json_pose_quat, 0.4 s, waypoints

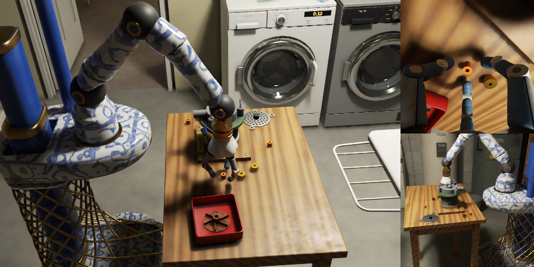R 470 -149 826, 0 0 -100, 99 13 0, 49, tips 0 -32 146, 29 17 146, -28 16 147. Base. Camera 410 -1197 1784, -1 80 -61, 100 -3 -4
{"arm": {"position": [0.470, -0.149, 0.826], "rotation": [0.001, 0.660, 0.752, 0.001], "gripper": 0.049, "thumb": [0.000, -0.032, 0.146], "index": [0.029, 0.017, 0.146], "middle": [-0.028, 0.016, 0.147]}, "base": [0.000, 0.000, 0.000]}

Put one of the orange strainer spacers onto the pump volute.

{"arm": {"position": [0.470, -0.149, 0.817], "gripper": 0.037, "thumb": [0.000, -0.026, 0.146], "index": [0.022, 0.013, 0.146], "middle": [-0.022, 0.013, 0.147]}}
